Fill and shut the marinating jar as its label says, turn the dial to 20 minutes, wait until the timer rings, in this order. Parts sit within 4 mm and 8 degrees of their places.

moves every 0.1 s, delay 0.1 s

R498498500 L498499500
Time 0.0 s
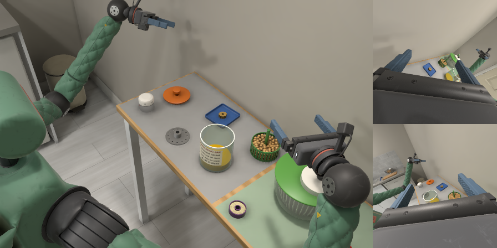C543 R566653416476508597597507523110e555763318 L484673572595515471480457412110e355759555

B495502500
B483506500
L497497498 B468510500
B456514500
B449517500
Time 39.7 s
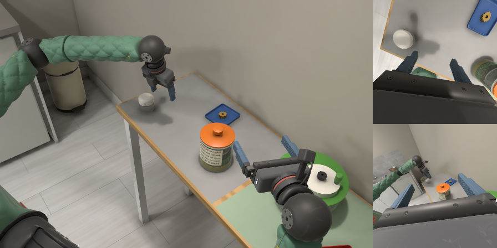C543 R542653397476508597597507523110e531763300 L476713516511598515581500442080e354688544

L465511535492485505500
L467513530493486504500
L473513525493488503500
L480512519495491502500
L487511512497494502500
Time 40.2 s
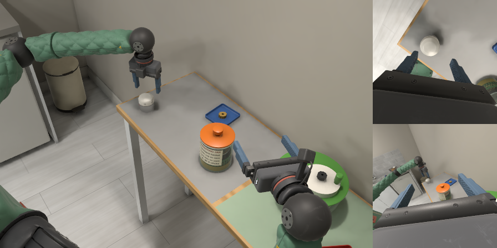C543 R542653397476508597597507523110e531763300 L461720532502600502593499463080e338689548

L493508506
hold
L498500500500500500500
hold
hold
L499506500
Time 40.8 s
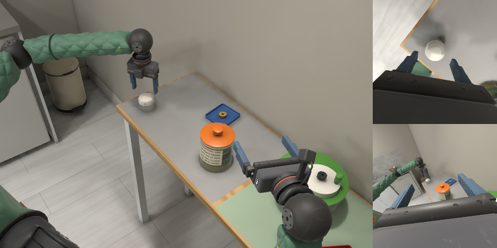C543 R542653397476508597597508523110e531763300 L458723534500600501594500467080e335691548

L499514500
L498523500499500500500
L498526500
L498522500
L499514499
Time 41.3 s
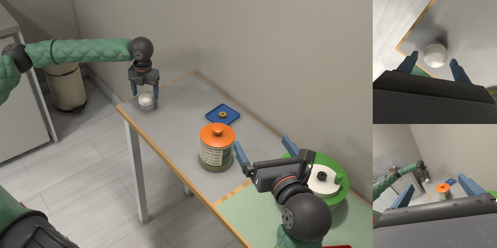C543 R542653397476508597597508523110e531763300 L458734535500600500594500467080e334697549

L499505499
L499501499
hold
L499499500500500499460
L499498500500500499460
L498498500500500500460
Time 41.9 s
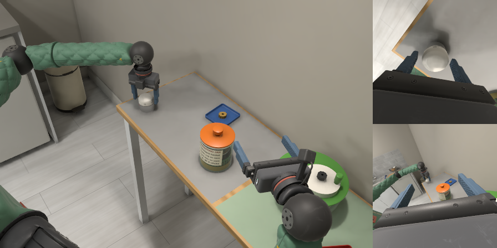C543 R542653397476508597597508523110e531763300 L458736534500600500594500467080e334698549

L499498499500500500460
L499498499500500500490
L499498499500500500490
L499501500500500500490
L499506500
L499510500
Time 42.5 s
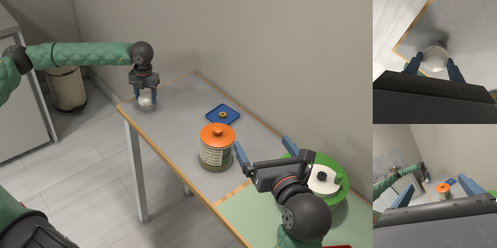C543 R542653397476508597597508523110e531763300 L458736534500600500594500467060e334698549

L499513501
L499514501
hold
hold
hold
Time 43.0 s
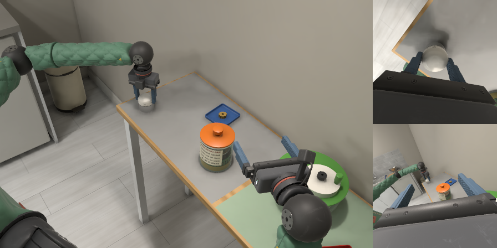C543 R542653397476508597597507523110e531763300 L458736534500600500594500467060e334699549

hold
L499514501500509500500
L499514501500519500500
L499514501500533500500
L499514501500543500500
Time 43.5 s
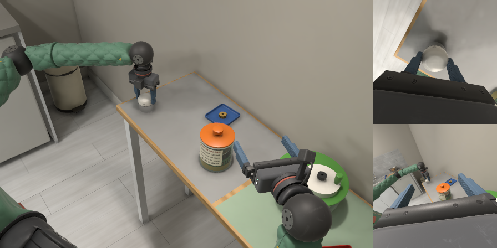C543 R542653397476508597597507523110e531763300 L458736534500600500587500451060e334699549

L499514501500549500500e502507500
L499514501500550500500e503507500
L499514501500551500500e504507499
L499514501500551500500e503509500
L499514501500552500500e503509500
